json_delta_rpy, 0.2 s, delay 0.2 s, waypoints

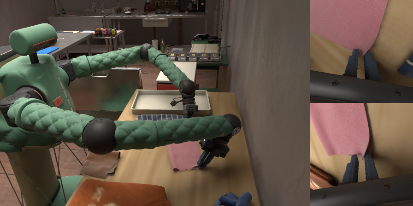R 889 -326 25, -49 -12 -86, 85 15 -51, 14. L 850 -50 27, 8 -47 -88, -13 87 -47, 14. Base. Camera 799 -1165 746, -10 88 -46, 99 9 -4

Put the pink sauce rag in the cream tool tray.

{"right": {"position": {"x": 16.7, "y": 1.8, "z": 36.1}, "rotation": {"roll": -0.1, "pitch": -0.1, "yaw": 0.0}, "grip": 0.17}, "left": {"position": {"x": -3.2, "y": 16.6, "z": 36.3}, "rotation": {"roll": 0.0, "pitch": 0.0, "yaw": 0.1}, "grip": 0.17}}
